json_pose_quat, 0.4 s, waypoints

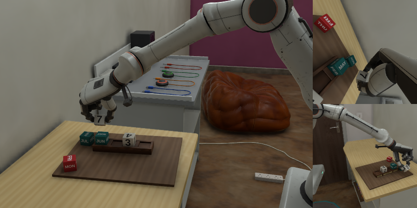R 830 -48 80, 25 -40 -88, 89 45 5, 18, tips 21 38 177, 21 91 178, 9 64 89, -14 60 80, -31 59 72. Camera 165 786 562, 43 -82 -38, -89 -45 -2
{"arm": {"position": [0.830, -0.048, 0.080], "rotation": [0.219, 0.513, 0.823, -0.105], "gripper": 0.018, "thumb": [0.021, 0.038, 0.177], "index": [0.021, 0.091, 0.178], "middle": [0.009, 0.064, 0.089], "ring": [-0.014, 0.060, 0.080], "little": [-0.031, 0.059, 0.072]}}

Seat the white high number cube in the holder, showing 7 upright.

{"arm": {"position": [0.830, -0.048, 0.079], "rotation": [0.337, 0.423, 0.836, -0.097], "gripper": 0.003, "thumb": [0.022, 0.050, 0.174], "index": [0.023, 0.079, 0.175], "ring": [-0.015, 0.060, 0.081], "little": [-0.031, 0.060, 0.072]}}
